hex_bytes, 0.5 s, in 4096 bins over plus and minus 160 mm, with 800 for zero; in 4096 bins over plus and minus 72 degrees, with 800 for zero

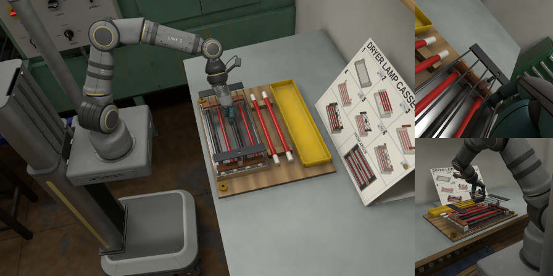R -49 876 791, 0 100 0, 18 0 -98, 37, tips 13 6 105, 13 73 106, 5 38 53. Base. Camera 1009, -11 78 62, 99 13 0

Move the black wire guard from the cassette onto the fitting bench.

7C98217A0800800800BA1800800800800800800800800800800800800
